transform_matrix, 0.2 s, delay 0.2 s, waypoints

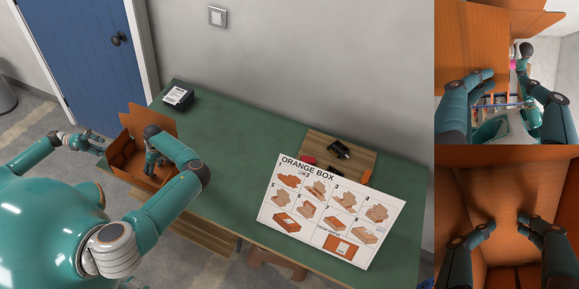R 470 -1 21, -5 8 -100, -100 3 5, 35, tips 0 -26 145, 12 26 146, -12 27 146. L 412 187 144, 21 -97 13, -3 12 99, 43, tips 0 31 146, 12 -30 147, -12 -27 146. Base. Camera -98 -562 1161, 56 27 -79, 44 -90 1
right matrix: -0.031 -0.998 -0.050 0.470 -0.996 0.027 0.081 -0.001 -0.079 0.053 -0.995 0.021; gripper: 0.035; thumb: 0.000 -0.026 0.145; index: 0.012 0.026 0.146; middle: -0.012 0.027 0.146
left matrix: 0.978 -0.034 0.207 0.412 0.210 0.122 -0.970 0.187 0.008 0.992 0.126 0.144; gripper: 0.043; thumb: 0.000 0.031 0.146; index: 0.012 -0.030 0.147; middle: -0.012 -0.027 0.146
base: 0.000 0.000 0.000

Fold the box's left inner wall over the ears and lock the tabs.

right matrix: -0.033 -0.997 -0.066 0.470 -0.996 0.027 0.082 -0.002 -0.080 0.069 -0.994 0.013; gripper: 0.045; thumb: 0.000 -0.036 0.147; middle: -0.012 0.026 0.146
left matrix: 0.978 -0.043 0.206 0.412 0.210 0.143 -0.967 0.177 0.012 0.989 0.148 0.141; gripper: 0.044; thumb: 0.000 0.032 0.145; middle: -0.012 -0.030 0.147
